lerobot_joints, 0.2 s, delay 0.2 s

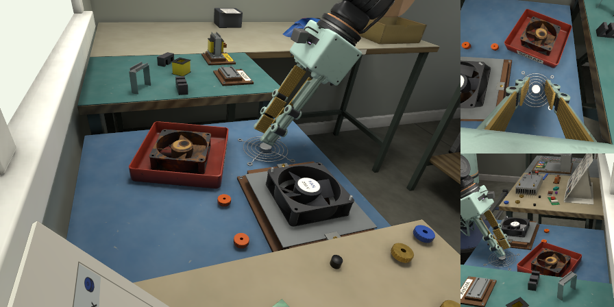R joints -29 66 82 58 28 -108, 834 594 62, 4 48 -88, 100 -8 0, 46. Torso joints 162. Camera 266 866 413, 78 -25 -57, -27 -96 6
{"j1.pos": -28.7, "j2.pos": 66.3, "j3.pos": 81.5, "j4.pos": 58.3, "j5.pos": 27.9, "j6.pos": -108.4, "grip.pos": 26, "t1.pos": 161.7}

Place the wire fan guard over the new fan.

{"j1.pos": -28.8, "j2.pos": 67.2, "j3.pos": 81.3, "j4.pos": 59.6, "j5.pos": 27.3, "j6.pos": -109.7, "grip.pos": 26, "t1.pos": 161.7}
